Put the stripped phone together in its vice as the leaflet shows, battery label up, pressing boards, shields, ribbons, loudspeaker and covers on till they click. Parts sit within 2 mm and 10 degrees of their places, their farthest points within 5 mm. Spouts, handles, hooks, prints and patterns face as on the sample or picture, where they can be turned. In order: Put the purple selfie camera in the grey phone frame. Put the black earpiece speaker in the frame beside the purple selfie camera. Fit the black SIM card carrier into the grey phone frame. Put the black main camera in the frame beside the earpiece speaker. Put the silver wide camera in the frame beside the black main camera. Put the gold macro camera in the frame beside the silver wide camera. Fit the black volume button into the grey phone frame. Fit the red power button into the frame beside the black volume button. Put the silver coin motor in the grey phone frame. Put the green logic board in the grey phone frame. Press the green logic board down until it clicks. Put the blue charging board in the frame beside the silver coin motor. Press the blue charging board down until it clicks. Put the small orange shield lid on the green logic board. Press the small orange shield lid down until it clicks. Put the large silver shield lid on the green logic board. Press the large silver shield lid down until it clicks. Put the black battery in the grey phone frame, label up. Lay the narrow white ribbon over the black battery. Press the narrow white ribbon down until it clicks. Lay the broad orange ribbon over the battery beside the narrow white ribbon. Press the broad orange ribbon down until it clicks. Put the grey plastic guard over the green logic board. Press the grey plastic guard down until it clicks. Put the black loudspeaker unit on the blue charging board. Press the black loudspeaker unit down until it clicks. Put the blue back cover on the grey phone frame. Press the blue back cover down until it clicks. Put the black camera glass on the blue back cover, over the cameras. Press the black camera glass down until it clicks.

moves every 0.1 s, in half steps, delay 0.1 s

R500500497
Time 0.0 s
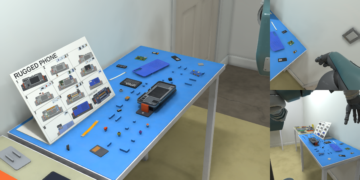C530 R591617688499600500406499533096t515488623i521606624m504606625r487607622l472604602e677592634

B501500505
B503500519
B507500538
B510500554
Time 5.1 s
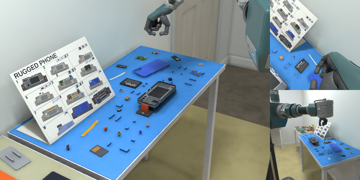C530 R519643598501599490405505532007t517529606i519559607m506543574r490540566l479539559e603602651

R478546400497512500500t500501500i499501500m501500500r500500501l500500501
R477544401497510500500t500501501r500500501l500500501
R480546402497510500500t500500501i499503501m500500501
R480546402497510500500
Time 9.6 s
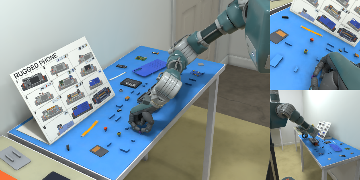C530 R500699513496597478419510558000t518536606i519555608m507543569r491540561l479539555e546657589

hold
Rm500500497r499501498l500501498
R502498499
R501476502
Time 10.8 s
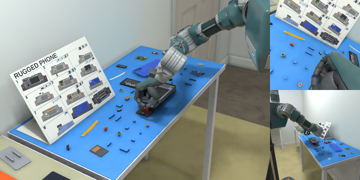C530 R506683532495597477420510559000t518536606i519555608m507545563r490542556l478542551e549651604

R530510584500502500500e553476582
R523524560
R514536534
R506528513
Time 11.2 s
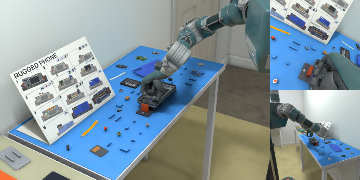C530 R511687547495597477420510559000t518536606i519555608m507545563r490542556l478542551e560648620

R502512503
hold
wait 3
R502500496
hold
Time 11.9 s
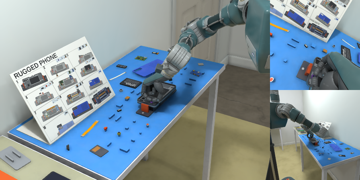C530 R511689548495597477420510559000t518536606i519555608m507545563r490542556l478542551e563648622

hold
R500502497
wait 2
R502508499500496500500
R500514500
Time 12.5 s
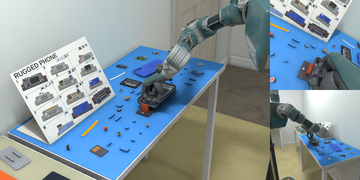C530 R511689548495597477420510559000t518536606i519555608m507545563r490542556l478542551e563648622

R501514502500496500500
R502508499
hold
hold
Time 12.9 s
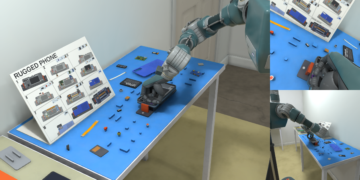C530 R511692548496597477419510557000t518536606i519555608m507545563r490542556l478542551e564648623

hold
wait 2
Rt500502499i500498499r500501500
Rt500499500i500499500r500500499
Ri500501500r500499500
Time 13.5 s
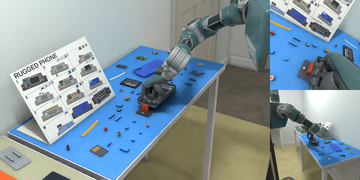C530 R511692548496597477419510557000t518536606i519555608m507545563r490542556l478542551e564648623

Rt500498500i500502500r500499500
Rt500498500i500503500
Ri500502500r500501500
R502494499
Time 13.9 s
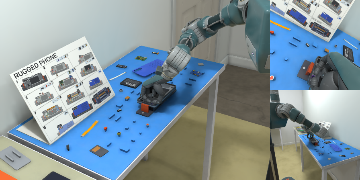C530 R511692548496597477419510557002t518534605i519557608m507545563r490541556l478542551e564648623

R502480499t500498501
R502476499t500500501i500502500m500499503r500499502l500499502
R502486499t500501500m500500506r500498506l500499503
Rm500500506r500500505l501498506
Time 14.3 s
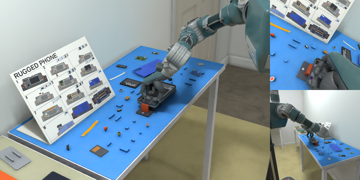C530 R511688548496597477418510557003t518533607i519559608m507545565r490541557l478541552e563647623

Rt500501500m500500506r500499503l500499503
Rm500499505r500500502
R496490498500496500500t500494501i499506500m500499504r500500502l500500502
R486468500503488500500r500500502
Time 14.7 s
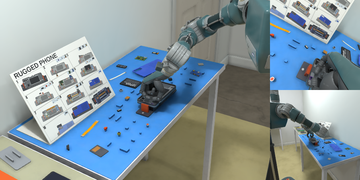C530 R511688548496597477418510557003t518534606i519560608m507544573r491540562l478540556e563647623

R470462502506472501500t500496500i499504500r500500502
R453478503510454500500r500500502l500500502e485456520
R440494505511442502500r499500502e489454522
R436500506512436504500l501499502
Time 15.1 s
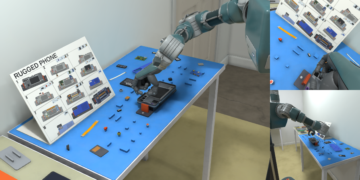C530 R504682549501598482407507535010t518529607i518565608m507544574r490540565l478540558e560642625

R437500505512436506500r500500501l501499501
R437500505511436509500
R439502504510436510500
R437504505510436510500
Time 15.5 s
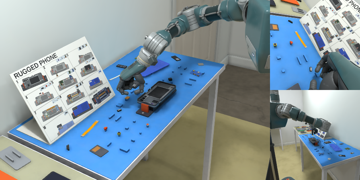C530 R490682551502600493401501490010t518529607i518565608m507544574r490540566l479539560e559634628

R445524505507444510500
R460556502505460507500e489500491
R476576500502478503500
R487574499
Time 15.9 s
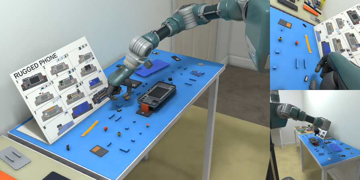C530 R479689552499600498410498456010t518529607i518565608m507544574r490540566l479539560e556632627

R499554498
R502526499
R500506497500500503500
hold
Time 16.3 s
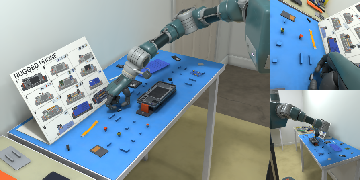C530 R478698552498600498411497455010t518529607i518565608m507544574r490540566l479539560e556636625

hold
R502504496503500500500
R504510495503498500500
R504514495
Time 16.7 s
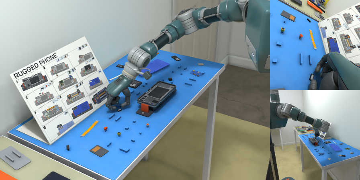C530 R478698551497600499411497454010t518529607i518565608m507544574r490540566l479539560e556636625

R502514499
hold
hold
R502500496
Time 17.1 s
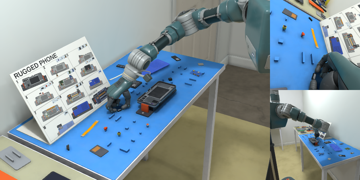C530 R478700551497600499411497454010t518529607i518565608m507544574r490540566l479539560e556637624

hold
Rt500503500i500497500
Rt500505500i501495500
Ri501495500
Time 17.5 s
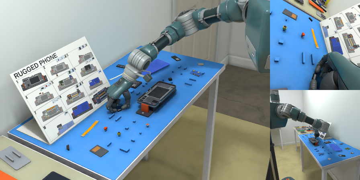C530 R478700551497600499411497454008t518531607i518563608m507544574r490540566l479539560e556637624

Ri501495500
Rt500498499i500499499
Rt500501498i500497498m500500499r500500499l500500499
Rt500503497i500496497m500500497r500500497l501500497
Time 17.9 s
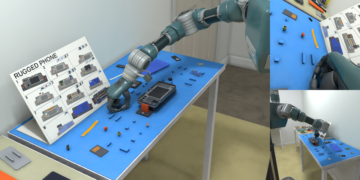C530 R478700551497600499411497454005t518532607i518560608m507544574r490540566l479539560e556637624

hold
Rt500504498i501495498m500500497r500500497l501500497
Rm500500497r500500497l500500497
Rm500500497r500500497
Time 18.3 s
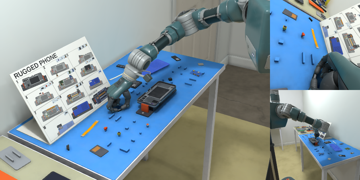C530 R478700551497600499411497454005t518532606i518560608m507544570r490540562l479539556e556637624

R502496499m500500497r500500497l500500498
R502472499m500500497r500500497l500501498
R503444500500502500500
R510422500500510500500m500500497r499501498l500501498
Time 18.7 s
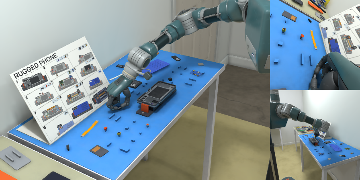C530 R478696551497600499411497454005t518532606i518560608m507544566r491540559l479540553e556636625

R522418499500520500500e504470519
R538444498500538500500
R551478496499554498500m500501499r500501499l500501499
R555498495499564498500
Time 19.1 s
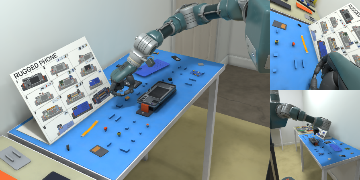C530 R484683552497600499404497473005t518532606i518560608m507544564r490541557l478540552e557632628

R555502495502566499500
R557504494502566499500r500502499
R557502494502566499500e486532466
R558504496500566497500e484534460
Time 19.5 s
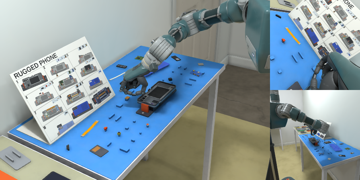C530 R495683551497600498402498520005t518532606i518560608m507545563r490543556l478541551e557639624

R555512495500560497500e487538458
R543530494502542499500
R528542495502524499500
R515534497
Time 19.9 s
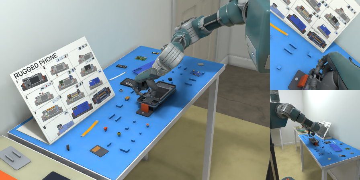C530 R505686551497600499416499554005t518532606i518560608m507545563r490543556l478541551e555646617

hold
hold
hold
R502508499
R502514499
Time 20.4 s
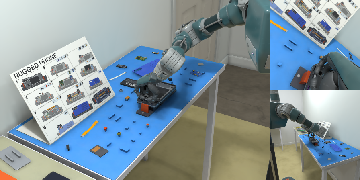C530 R506689551498600499417499556005t518532606i518560608m507545563r490543556l478541551e556648616

R502514499
R500508497
R500506497
hold
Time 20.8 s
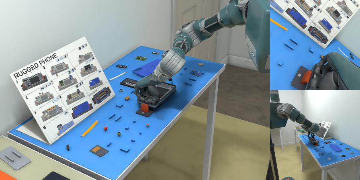C530 R506691551498600499417499556005t518533606i518560608m507545563r490543556l478541551e557649616

hold
R500504497502502499500
R500500497
R500500497500502500500
